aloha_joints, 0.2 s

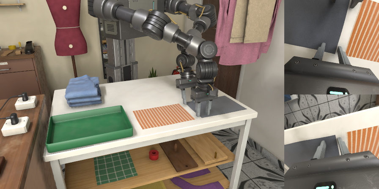R joints 80 -5 -127 37 -57 22 -14, 642 -107 833, 1 2 -100, -41 -91 -2, 40. L joints 82 -9 -120 76 -54 -15 -28, 523 -51 835, 25 -9 -97, -41 -91 -2, 40. Torso joints 812. Base. Camera 1102 -877 1313, -69 60 -41, 67 75 -2
[1.425, -0.155, -2.091, 1.326, -0.950, -0.266, -0.495, 0.37, 1.401, -0.084, -2.222, 0.649, -0.997, 0.378, -0.247, 0.37, 0.812, 0.000, 0.000, 0.000]

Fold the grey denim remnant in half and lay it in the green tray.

[1.424, -0.151, -2.092, 1.327, -0.947, -0.267, -0.497, 0.32, 1.397, -0.092, -2.229, 0.633, -0.996, 0.388, -0.250, 0.32, 0.812, 0.000, 0.000, 0.000]
